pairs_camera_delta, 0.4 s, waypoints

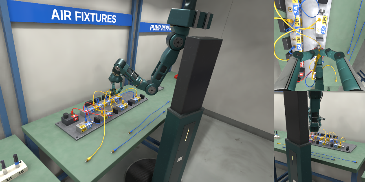R -157 10 1244, -7 90 44, 48 41 -78, 6, tips 0 -11 151, 8 5 150, -11 7 151. Base. Camera 730, 12 -90 -41

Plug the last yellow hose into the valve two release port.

position x=-93 y=-18 z=+65 rotation rx=-1.2 ry=+16.2 rz=+19.5 grip=+26 thumb thumb_x=+0 thumb_y=+28 thumb_z=-20 index index_x=-32 index_y=-18 index_z=-30 middle middle_x=+36 middle_y=-21 middle_z=-33 | base forward=+0 left=+0 turn_left=+0.0
